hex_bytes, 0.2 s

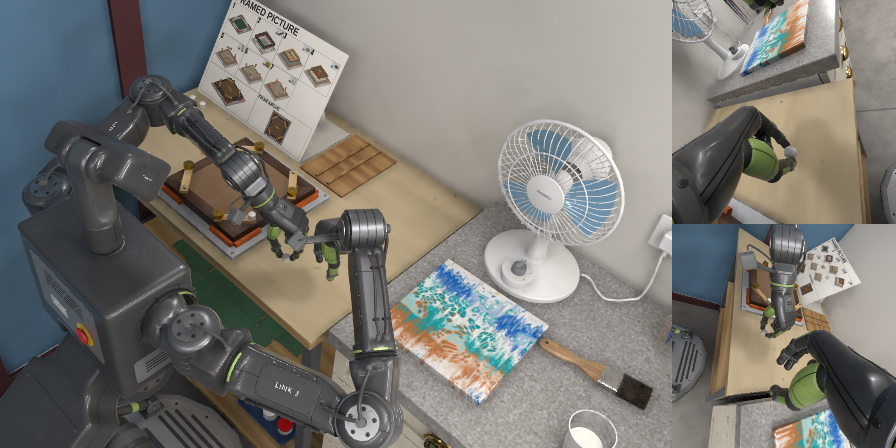R 65 994 902, 0 100 0, -27 0 96, 31, tips 15 24 124, 23 70 125, 6 70 125, -10 41 66, -21 39 59. L -12 1128 1048, 0 100 -1, -98 0 19, 6, tips 15 -31 124, 16 -58 125, 7 -45 65, -10 -41 59, -21 -41 53. Base. Camera 1191, 6 70 71, 100 -8 0

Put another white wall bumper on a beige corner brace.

8038057FE800800800ADF8008008008008008008008008008008008008008008006FFA076DA7FB7F9A65FFF8017D97F380982F7EA8008008008007F37F3800800800800800800
